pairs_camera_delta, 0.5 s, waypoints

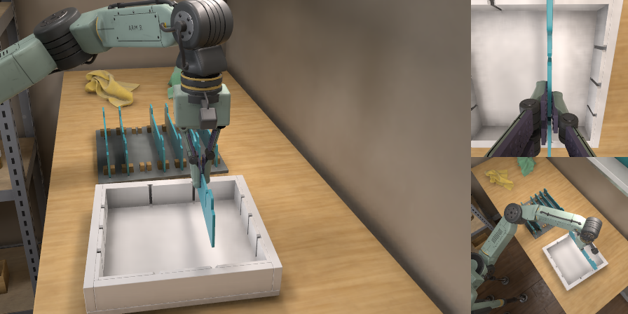R -58 27 795, -4 90 44, 98 -5 19, 3. Camera 1379, 4 -89 -45

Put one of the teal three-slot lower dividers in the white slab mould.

position x=+1 y=+27 z=+15 rotation rx=-1.1 ry=+0.1 rz=-0.5 grip=-3
